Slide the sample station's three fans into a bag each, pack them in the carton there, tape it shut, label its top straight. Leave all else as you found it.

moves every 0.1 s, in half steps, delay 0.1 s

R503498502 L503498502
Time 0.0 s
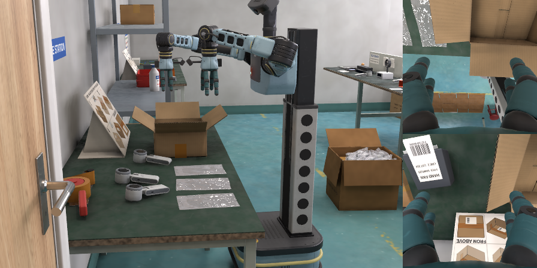C515 R462587817500600500513500401112t519434631i519566631m481566631r481434631e504541881 L512576725500600500487500599112t519566631i519434631m481434631r481566631e579538692

R503494502 L502494501
R503482502e500484497 L502482501e497482500
R502464501e500466497 L500464503e497462500
R500446503e500448497 L502444504e497444500
R502432504e500438497 L502430504e496434502
R502428504e501436496 L503426502e496434502
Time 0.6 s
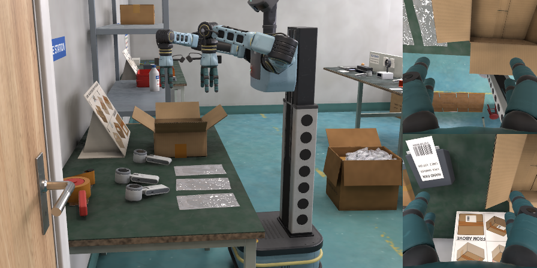C515 R462581817500600500513500401112t519434631i519566631m481566631r481434631e504534881 L511571725500600500487500599112t519566631i519434631m481434631r481566631e578531692

R503434502e500440497 L503434502e497438500
R502438501e500442497 L503438502e497438500
R502438501e500440497 L502438501e497436500
R502440501e500440497 L502440501e499436502
R503452502e500446500 L503450502e500442500
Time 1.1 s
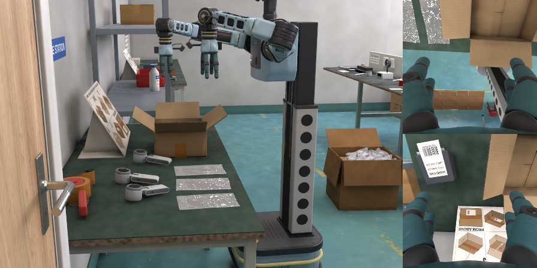C515 R462567817500600500513500401112t519434631i519566631m481566631r481434631e504522881 L511556725500600500487500599112t519566631i519434631m481434631r481566631e578519692

R503470502
hold
hold
hold
hold
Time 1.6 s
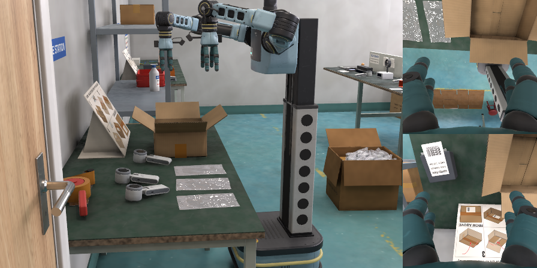C515 R462563817500600500513500401112t519434631i519566631m481566631r481434631e504518881 L512553725500600500487500599112t519566631i519434631m481434631r481566631e579514692

hold
hold
B501503500
B503510499
B505518499
B507526499
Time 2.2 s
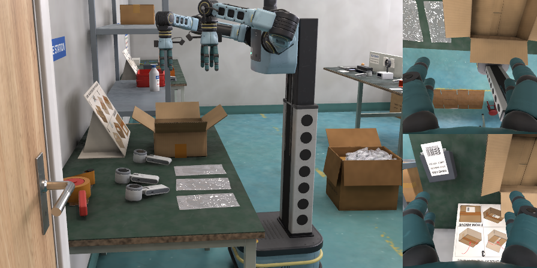C515 R462563816500600500513500401112t519434631i519566631m481566631r481434631e503518877 L511552724500600500487500599112t519566631i519434631m481434631r481566631e578514688

B509534498
B510541497
B512546497
R503498500 B514551497
B515555497
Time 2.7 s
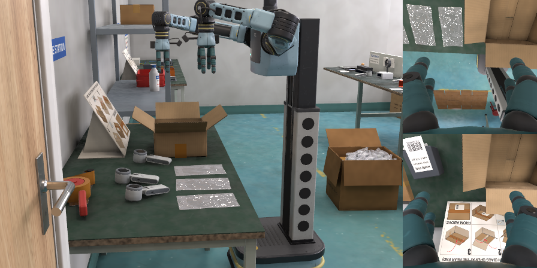C515 R459563795500600500512500401112t519434631i519566631m481566631r481434631e501518855 L508553703500600500488500599112t519566631i519434631m481434631r481566631e574514666

B515559497
B516561497
L503498500 B517563496
B517563496
B516562496
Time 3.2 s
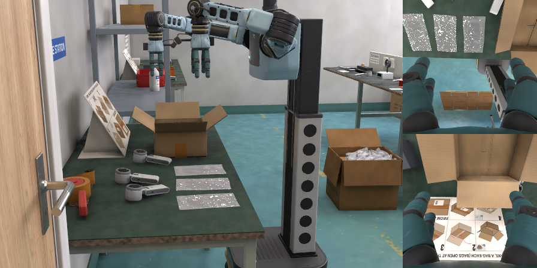C515 R454563764500600500510500401112t519434631i519566631m481566631r481434631e497518823 L501553671500600500489500599112t519566631i519434631m481434631r481566631e567514633

B516560497
B515558497
B514554497
B513549497
B512543497
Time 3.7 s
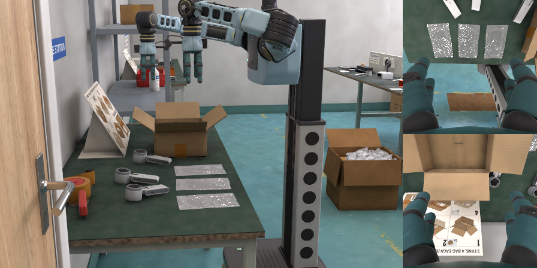C515 R449563733500600500509500400112t519434631i519566631m481566631r481434631e493518794 L495553640500600500491500600112t519566631i519434631m481434631r481566631e561514602

B510537498
B508530498
B506523499
B504515499
B502507500
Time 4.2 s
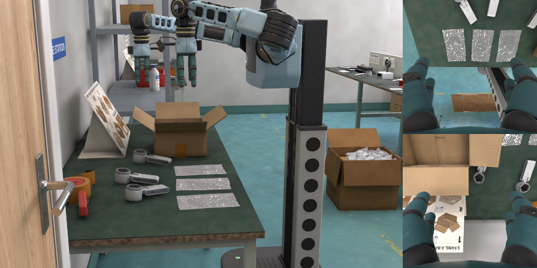C515 R446563717500600500509500400112t519434631i519566631m481566631r481434631e491518779 L492553624500600500491500600112t519566631i519434631m481434631r481566631e557514588

hold
hold
hold
hold
hold
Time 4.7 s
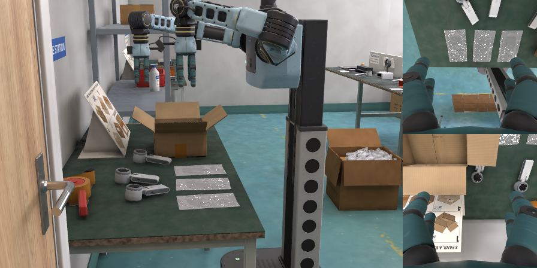C515 R446563717500600500509500400112t519434631i519566631m481566631r481434631e491518779 L492553623500600500491500600112t519566631i519434631m481434631r481566631e557514587

hold
hold
hold
R520506516t500509500i500491500m500491500r500509500 L488512521500534500500t500490500i500510500m500510500r500490500
R540514527t500512500i500488500m500488500r500512500 L472528539500568500500t500488500i500512500m500512500r500488500
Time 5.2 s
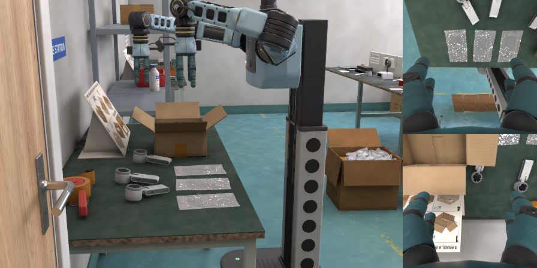C515 R446563717500600500509500400112t519436631i519564631m481564631r481436631e491518779 L491553623500600500494500600112t519564631i519436631m481436631r481564631e557514587

R554520538t500511500i500489500m500489500r500511500 L459540555500596500500t500489500i500511500m500511500r500489500
R558522543t500511499i500490499m500490499r500510499 L455544564500606500500t500489500i500511500m500511500r500489500e440468524
R561522543t500511500i500489500m500489500r500511500 L453544565500610503500t500489500i500511500m500511500r500489500e438472527
R563522542t500511500i500489500m500489500r500511500 L455546564502612501500t500489500i500511500m500511500r500489500e436478529
R563522542t500512500i500488500m500488500r500512500 L456548562502614501500t500491500i500511500m500511500r500489500e434484532
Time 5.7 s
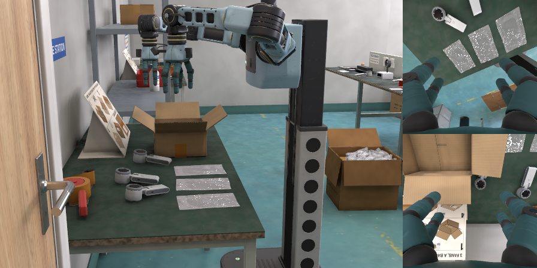C515 R456567724499600500509500400078t519454631i519548631m481548631r481452631e493520792 L483561633501600499553500585078t519546631i519452631m481452631r481548632e546508592

R563522542t500512500i500489500m500489500r500511500 L456548562502614501500t500492500i500512500m500512500r500488500e433490533
R561522543t500512500i500489500m500489500r500511500 L455550564503614505500t500497500i500503500m500503500r500497500e437498532
R561522543t500512500i500489500m500489500r500511500 L453550562507612508500t500491499i500513499m500513499r500487499e442506528
R563522542t500512500i500488500m500488500r500512500 L453552562510612510500t500501500i500499500m500499500r500501500e445514528
R563522542t500512500i500488500m500488500r500512500 L453552562513612510500e448516527
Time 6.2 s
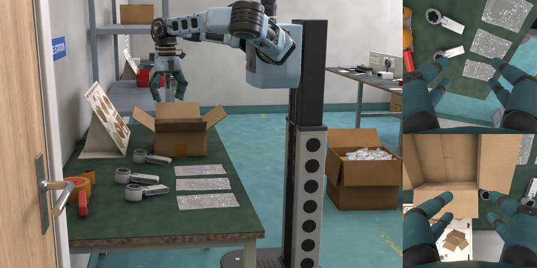C515 R468572731499600500509500400044t519472631i519532631m481532631r481468631e498522803 L474571645499600501597500524053t519535631i519465631m481465631r481535631e533508598

R563522542t500506500i500487500m500487500r500513500 L453554562513612510500i500495500m500495500r500505500
R562522541t500506500i500492500m500492500r500508500 L454554561513612510500
R562524541i500494500m500494500r500506500 L454554561513612510500
R562524541t500505499i500494498m500494498r500506498 L453556560514610511500
R562522541t500513495i500481492m500481492r500519492 L454556558519606515500e452542531
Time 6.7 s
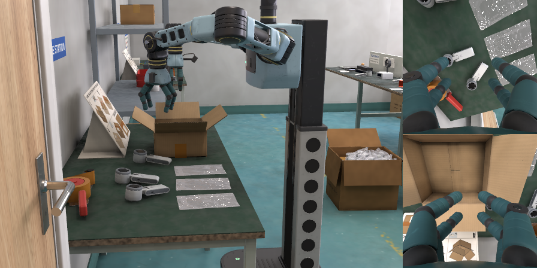C515 R480576739499600500509500400019t519483631i519519631m481519631r481481631e504525813 L465581657499599510587506451061t519539631i519461631m481461631r481539631e522513604

R562522541t500501500i500498500m500498500r500502500 L455556556525600517500e459550526
R562522541t500497501 L457556555531596519500e463556524
R559522539 L458558553534594522500e465562525
R545516528 L459560552535592520500e466568530
R526508515 L462562549535592520500e461572540
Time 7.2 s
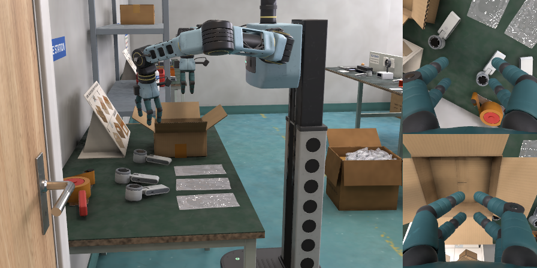C515 R492581748499600500509500400014t519484631i519515631m481515631r481485631e512527822 L455594670502595530530528409062t519539631i519461631m481461631r481539631e515524610

L464568545534586519500
L468580544529576518500
L478600541520552513500
L488620541
L497634536e480576561
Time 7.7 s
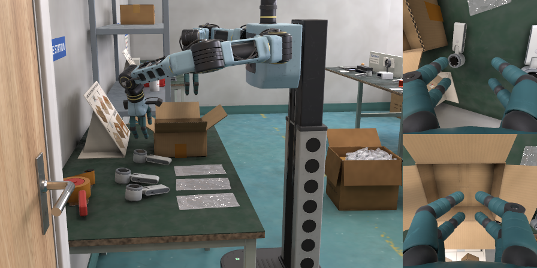C515 R493581749500600500509500400015t519484631i519516631m481516631r481484631e513527822 L449611679511589544484545412062t519539631i519461631m481461631r481539631e508539620

L504634531e487572558
L505600519e490552545
L504558511500500503500
hold
hold
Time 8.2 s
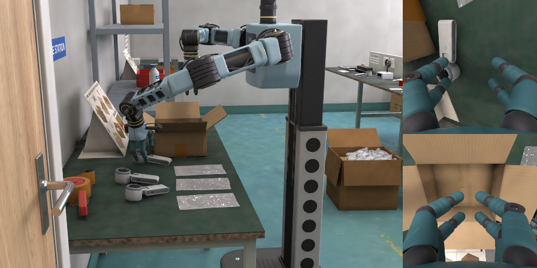C515 R493581749500600500509500400015t519484631i519516631m481516631r481484631e513527822 L449629683511589544482545413062t519539631i519461631m481461631r481539631e506548628

hold
hold
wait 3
L504496498
hold
hold
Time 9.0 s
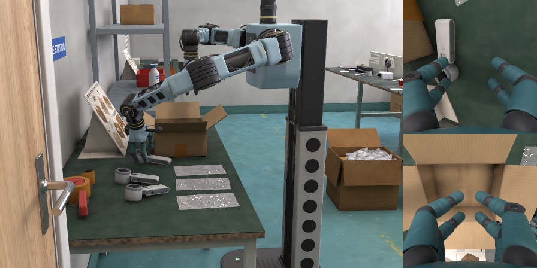C515 R493581749500600500509500400015t519484631i519516631m481516631r481484631e513527822 L449629683511589544482545413062t519539631i519461631m481461631r481539631e506548628

hold
L511510534
L521522570
L529534599
L528542606
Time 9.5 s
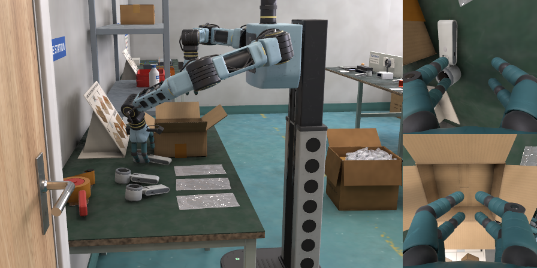C515 R493581749500600500509500400015t519484631i519516631m481516631r481484631e513527822 L451631691511589544482545413062t519539631i519461631m481461631r481539631e505550631

L525550594
L519558573
L512562543
L506558512e506532543
R501500498 L504552482
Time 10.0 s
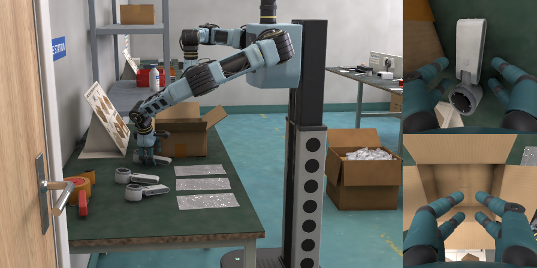C515 R494581748500600500509500400015t519484631i519516631m481516631r481484631e512527822 L454639703510590543483544412058t519535630i519461631m481461631r481534630e505555642

L500548464t500504501r500506501
L496544451t500509502r500511502
L494538439t500516503r500518503
L491534427t500523504r500524504
R497498495500500500500 L489530414t500530504r500531504
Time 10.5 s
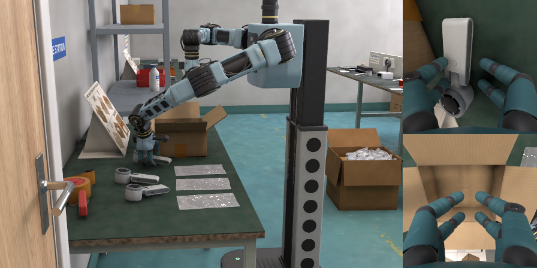C515 R494581750500600500508500400015t519484631i519516631m481516631r481484631e513527823 L453642698510589544482545413045t518520628i519459631m481456631r481519628e506557640

L488530409t500534503m500507500r500536503
R495500491 L490528413497498500500t500538502i500504500m500509500r500540502
L494512437487496507500t500541500m500510500r500543500e501482463
L503494461474494513500t500544499m500509500r500546499
L519484479467494520500t500544497m500508500r500546496
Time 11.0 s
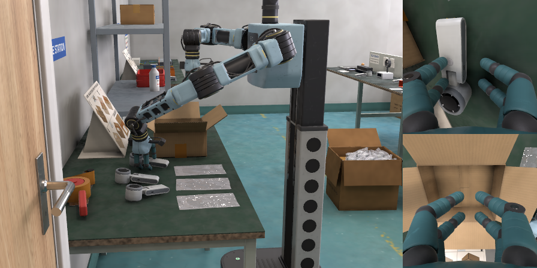C515 R494581749500600500509500400015t519484631i519516631m481516631r481484631e512527822 L451640686506592539482540410055t519533631i519461631m481461631r481533631e506554633

L537480489465494525500t500536495i500500499r500539494
L550474491465496531500t500513498i500503500r500513497
L561462497467496532500t500473501i500521496m500519496r500466501
L565456498467498532500t500452499i500539488m500536488r500439496e498428480
L562458498468496531500t500450491i500547478m500545478r500432483e500450487
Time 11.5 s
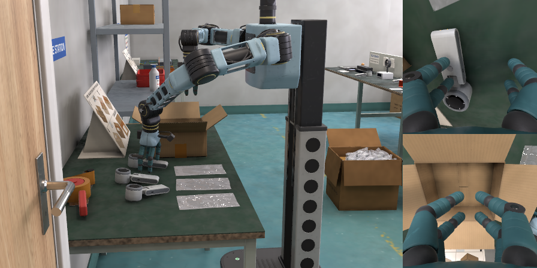C515 R493581748500600500509500400015t519484631i519516631m481516631r481484631e513527822 L457636683488598517480515403058t519546631i519472630m481474630r481548631e505537626

Re498494499 L541470499476498524500t500502501i500482503m500481503r500504500e501474493
L521482499t500510504i500475509m500474509r500516505
Lt500523505i500462511m500464510r500528506
hold
Lt500507500
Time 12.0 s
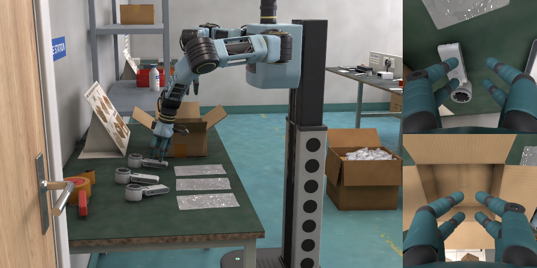C515 R493581749500600500509500400015t519484631i519516631m481516631r481484631e513526823 L463631683476597505480500402050t519535631i519469631m481468631r481533631e505534625

hold
L504500501501498498500
L504508514508486499500
L509516527517476498500
L509526540516474500500
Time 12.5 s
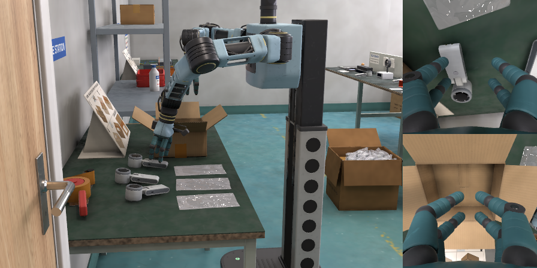C515 R493581749500600500509500400015t519484631i519516631m481516631r481484631e513526823 L463631684476597506484502401062t519539631i519461631m481461631r481538631e505535625

L508534542508480499500
L505540535496488499500
L505540527486494502500
L503530515486498502500
hold
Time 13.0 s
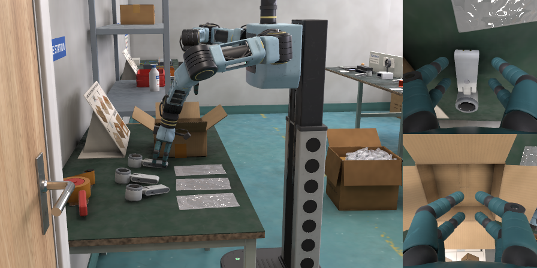C515 R493581749500600500509500400015t519484631i519516631m481516631r481484631e513526823 L464639691476597504495503400062t519539631i519461631m481461631r481538631e503541633

hold
hold
hold
hold
hold
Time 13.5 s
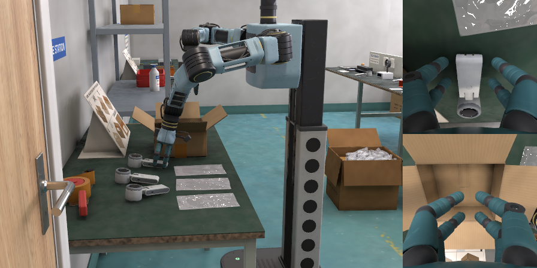C515 R493581749500600500509500400015t519484631i519516631m481516631r481484631e513526823 L464640692476597501495500400062t519539631i519461631m481461631r481538631e503542634

hold
L503500500
L503504500
L503506500
L501508498
L501508498
L501508498
L501508498
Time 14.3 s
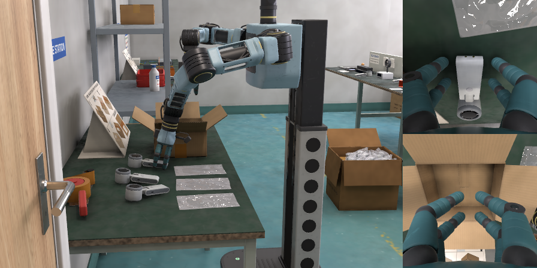C515 R493581749500600500509500400015t519484631i519516631m481516631r481484631e513526823 L464641692476597501495500400062t519539631i519461631m481461631r481538631e503543635

L501508498
L501498498
hold
hold
hold
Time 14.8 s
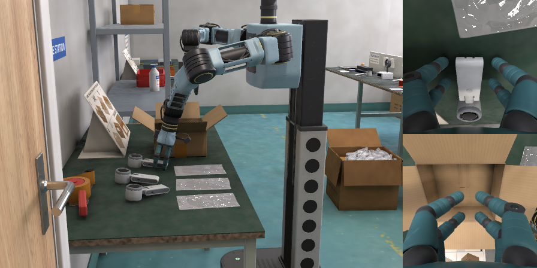C515 R493581749500600500509500400015t519484631i519516631m481516631r481484631e513526823 L464642692476597501495500400062t519539631i519461631m481461631r481538631e503543634

hold
hold
Lt500495500i500505500m500505500r500495500
L502498497499498502500
Lt500495500
Lt500495500i500505500m500505500r500495500
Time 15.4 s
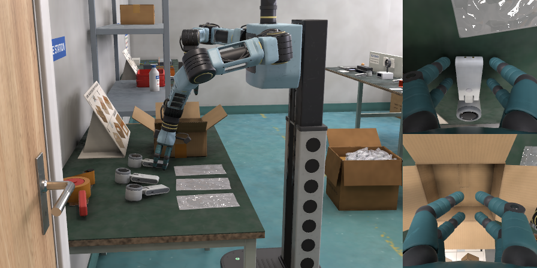C515 R493581749500600500509500400015t519484631i519516631m481516631r481484631e513526823 L464641692475597501496500400054t519535631i519465631m481465631r481535631e503543634

Lt500495500i500505500m500505500r500495500
Lt500495500i500505500m500505500r500495500
Lt500495500i500505500m500506500r500495500
Lt500495500i500505500m500506500r500495500
Lt500495500i500506500m500506500r500494500
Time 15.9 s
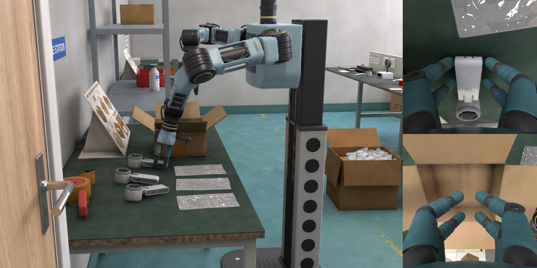C515 R493581749500600500509500400015t519484631i519516631m481516631r481484631e513526823 L464641692475597501496499400040t519527631i519471631m481472632r481528631e503543634

Lt500494500i500506500m500501500r500494500
Lt500499500i500506500r500494500
Lt500494498i500509497m500511497r500491497
Lt500481493i500529489m500531488r500473489
Lt500470486i500544475m500545475r500458476
L502496497t500467483i500547470m500548469r500455470
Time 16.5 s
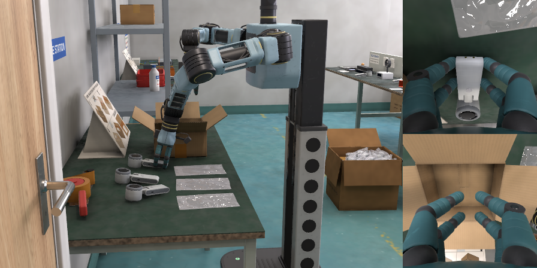C515 R493581749500600500509500400015t519484631i519516631m481516631r481484631e513526823 L464641691475597501496500400032t519523631i519475631m481475631r481523631e503543634

L504482485t500468484
L505464471t500469484r500456471
L507450449
L509440431502502501500
L511432425503510505500
